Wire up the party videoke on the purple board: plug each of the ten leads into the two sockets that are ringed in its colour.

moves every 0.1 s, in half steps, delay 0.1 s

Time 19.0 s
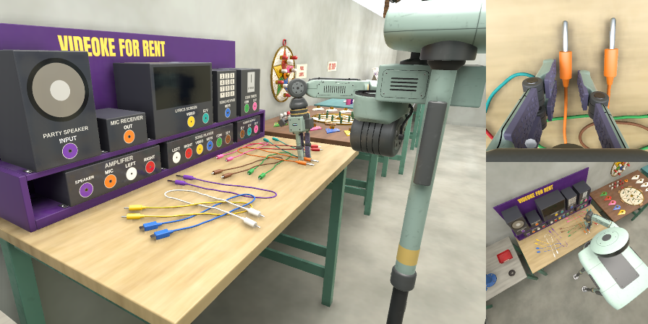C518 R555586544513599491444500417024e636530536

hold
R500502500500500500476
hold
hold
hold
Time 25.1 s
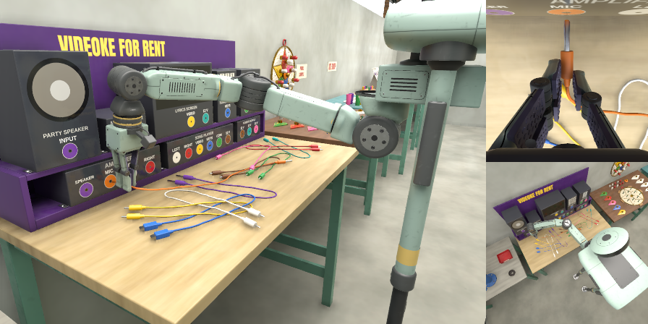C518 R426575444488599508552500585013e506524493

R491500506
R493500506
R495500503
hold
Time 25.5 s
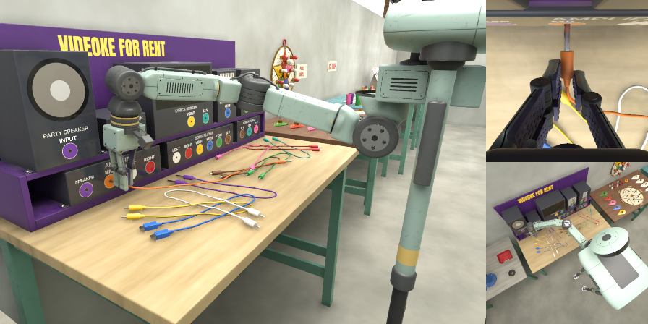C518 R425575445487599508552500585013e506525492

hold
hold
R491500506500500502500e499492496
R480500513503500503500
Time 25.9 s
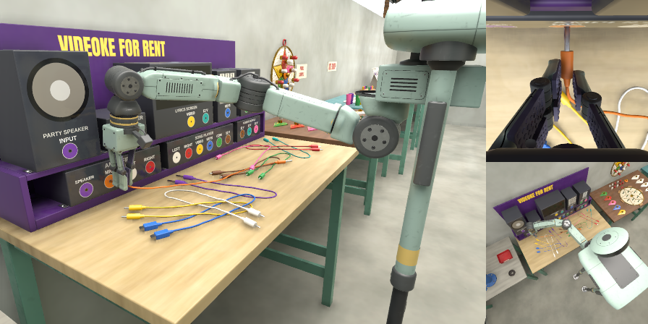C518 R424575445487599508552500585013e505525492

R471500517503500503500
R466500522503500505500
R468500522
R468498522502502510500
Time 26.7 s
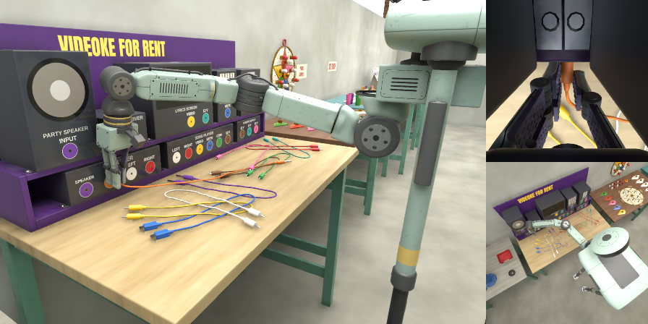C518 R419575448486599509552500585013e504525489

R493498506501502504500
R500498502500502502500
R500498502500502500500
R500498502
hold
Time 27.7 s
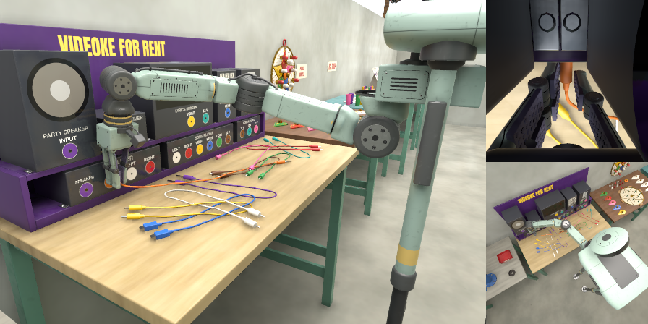C518 R419574449486599509553500585018e505525490

R506504492
R517508486500498502500
R519508485
hold
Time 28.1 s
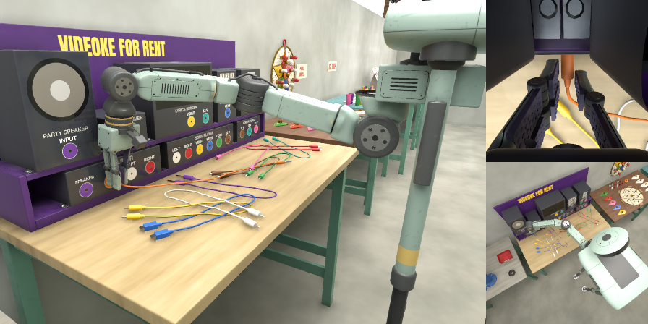C518 R421575447485598509552500585018e505525492

R503502497
hold
hold
R500498500500500500482
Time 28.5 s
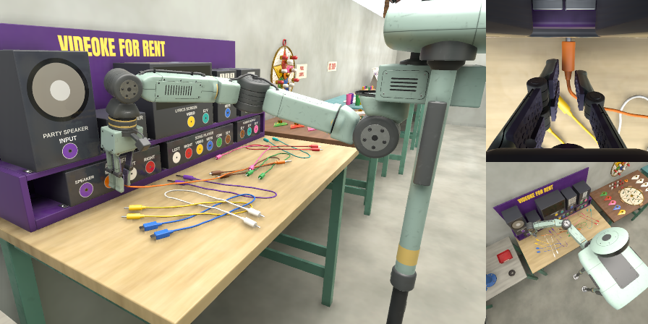C518 R422576446485598509552500585018e505525492

hold
R500500500
hold
hold
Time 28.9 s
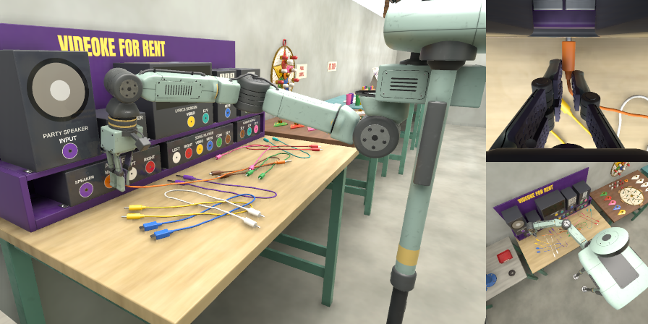C518 R422576446485598509552500585010e505525492

hold
hold
hold
R495500505
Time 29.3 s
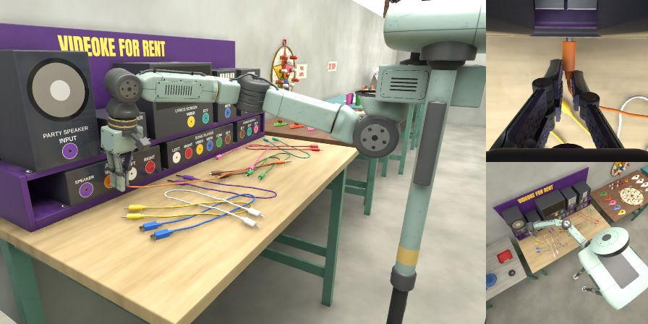C518 R422576446484598509552501586009e505525492

R488500509502502502500
R479500515503502503500e498494490
R471500519504502507500
R469500519
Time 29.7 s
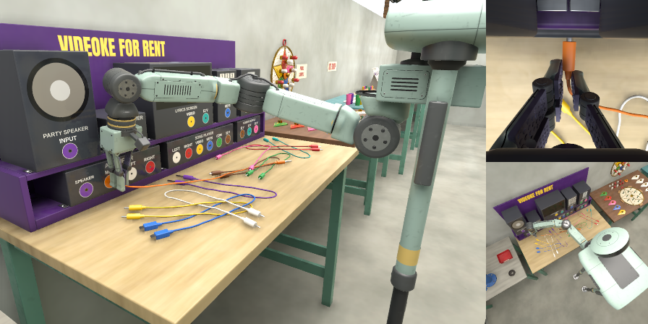C518 R422576446486599509551500586009e505525491

hold
hold
R490500508501502506500
R502500502500502502500
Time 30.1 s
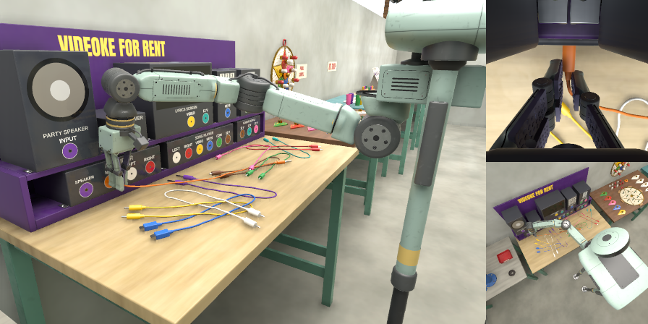C518 R421576447486599509551499586009e505525490

R504500499
R502500500500502500500
hold
hold
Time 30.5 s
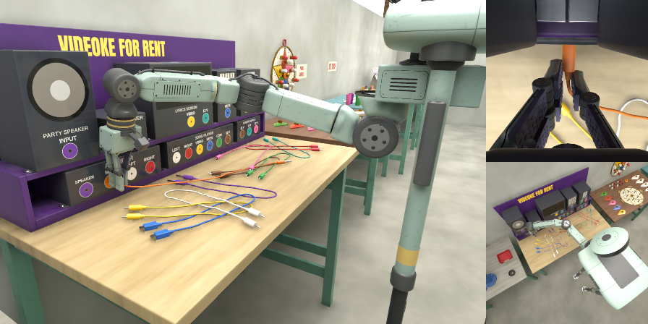C518 R421576447485598509551500586010e505525491

R502500500500502500528
hold
hold
hold
R500500500
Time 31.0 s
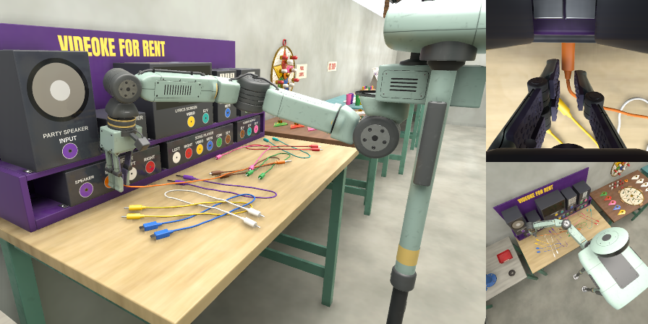C518 R421576447485598509552500586025e505525491

hold
hold
hold
R508484506
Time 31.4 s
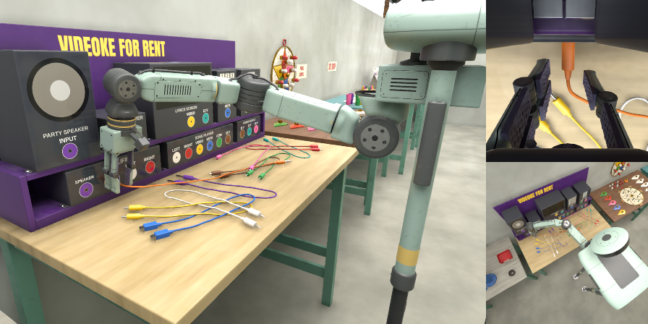C518 R421576447485598509552500585038e505525491

R522458518
R541444546500502500500e532464552
R559450581500506500500e551462583
R568468604500508498500e565472598
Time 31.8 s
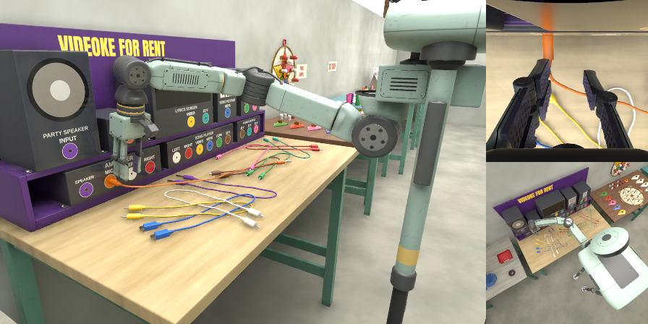C518 R428567453485598509553500585038e509521497

R572480611500508498500e573482598
R574486612500510498500e581488595
R575490614500512498500e585492587
R575494614500512498500e587494579
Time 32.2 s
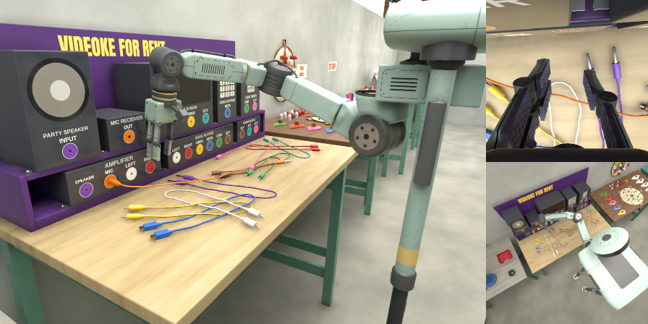C518 R445563480485598510559501581038e529515523

R575496614500512498500e592498572
R575498614499514496500e592502563
R575498616499514496500e595504557
R575500616500514498500e597504550
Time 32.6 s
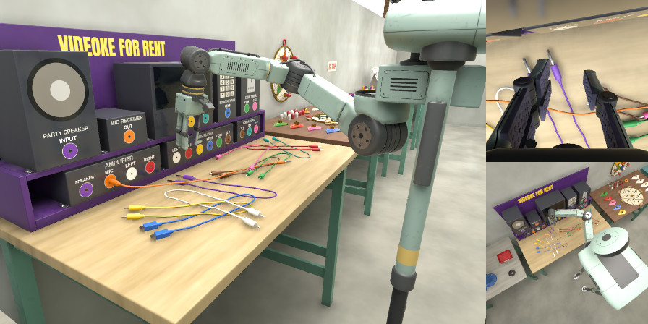C518 R459562501487598511566500575038e544515534

R575500614500514498500e596508542
R575500614500514498500e592510535
R575502616500514498500e597510530
R572504613500512498500e589510521
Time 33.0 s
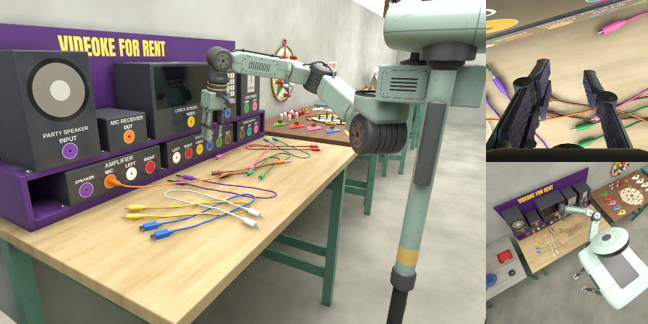C518 R475562526488599512573501568038e565517544

R573504615502514498500e585512516
R573502615502514500500e580512511
R572502611500514500500e574516508
R572504613500514498500e566514504
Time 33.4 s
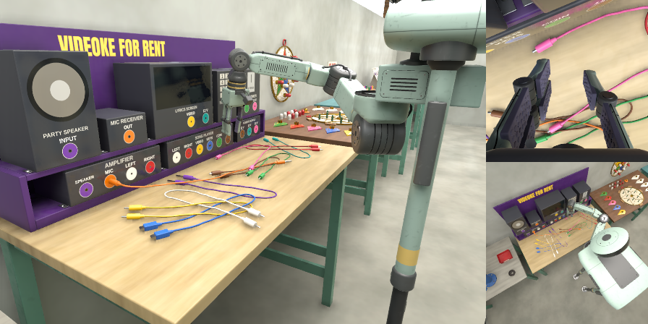C518 R491562550489599513579501561038e584520548

R576508618500512498500e560512501
R573508617502512500500e553514500
R570508611502512500500e545512498
R573510615500512500500e536512498
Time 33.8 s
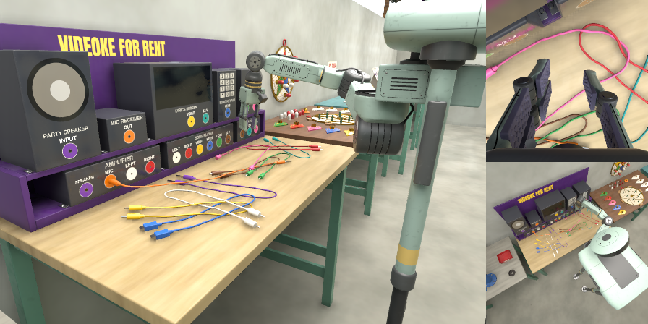C518 R509564578491599513585500552038e600524548

R570510613500512500500e528510498
R570514613502512500500
R568518610502510498500
R550522593
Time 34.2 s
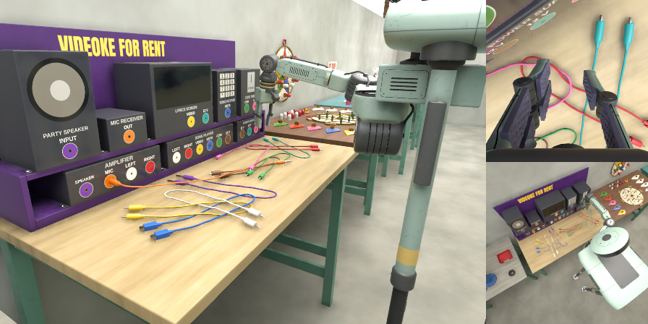C518 R524567602493599513589501545038e604527548

R527528574502502500500e487512505
R508524543
R500512518
hold
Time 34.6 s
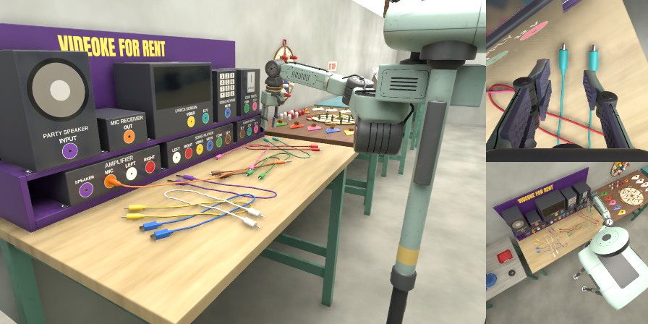C518 R528571613493599513590501544038e601529549

hold
hold
hold
R498522492500502500492
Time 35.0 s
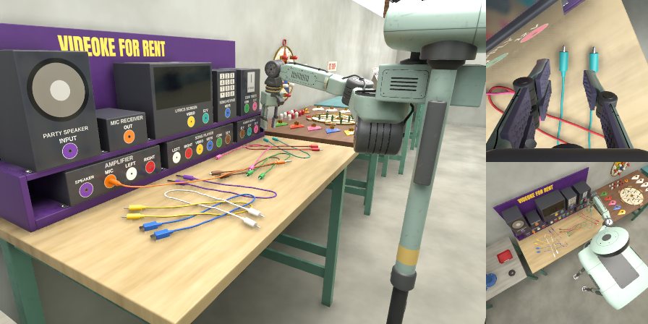C518 R528571613493599514590500544038e601529549

R497546488
R497560488500502500500
R498556490500502500500
R499546494e508516500
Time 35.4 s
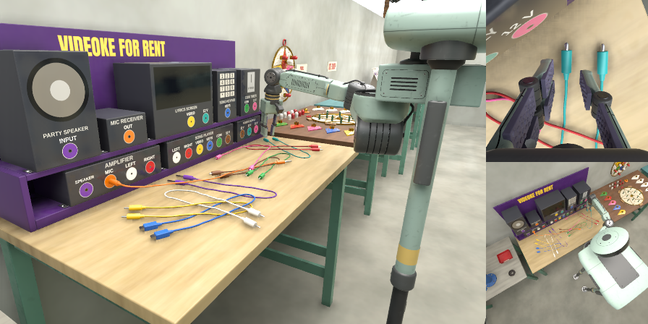C518 R527581611493599514590500543030e603534550

R500532498
R500514498
hold
R500502500
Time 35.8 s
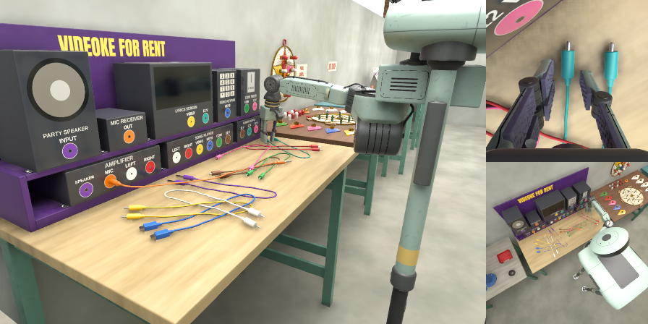C518 R527586610493599514590500543030e605536550

hold
R500502500500500500470
hold
hold
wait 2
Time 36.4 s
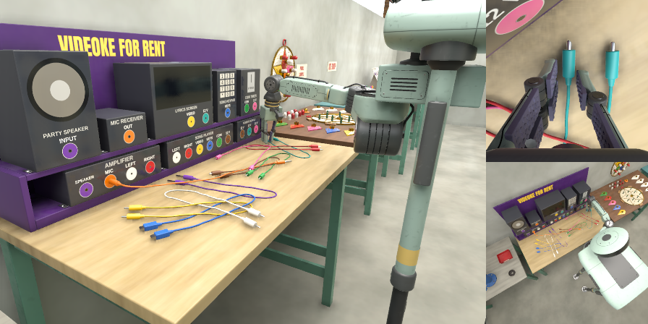C518 R527587610493599514590500543018e605537550

hold
hold
hold
R500496500
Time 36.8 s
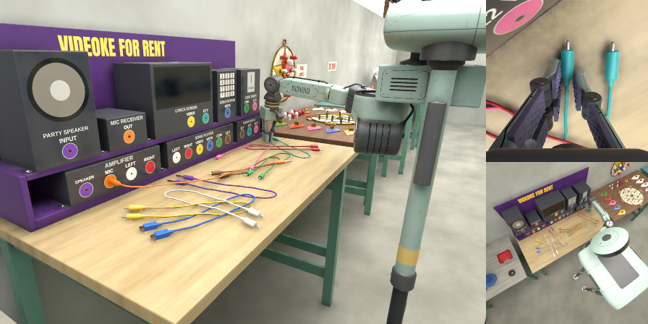C518 R527587610493599514590500543013e605537550

R502470498
R505440493500496500500
R501418485500482500500
R495416479500468500500e499462494
